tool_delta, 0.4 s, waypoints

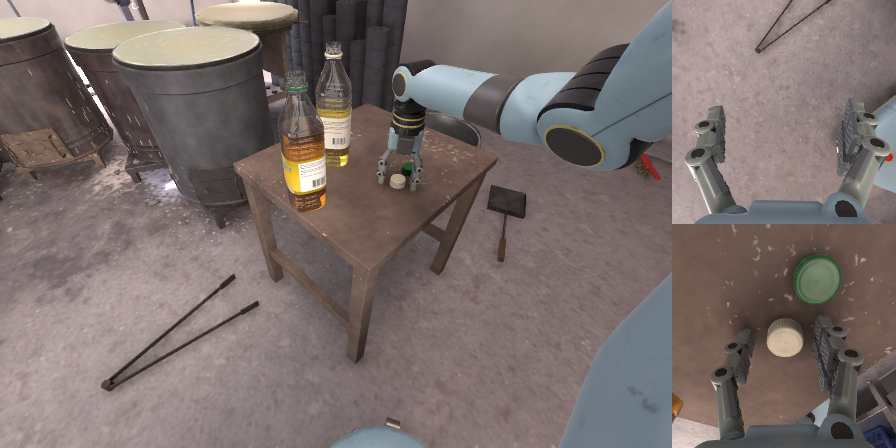R 147 432 567, 0 100 -1, 98 0 -18, 60. L -463 295 38, -10 91 40, 99 11 1, 104. Camera 440, 0 71 70, 100 0 0

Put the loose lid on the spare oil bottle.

R500501500500501500460 L500500500
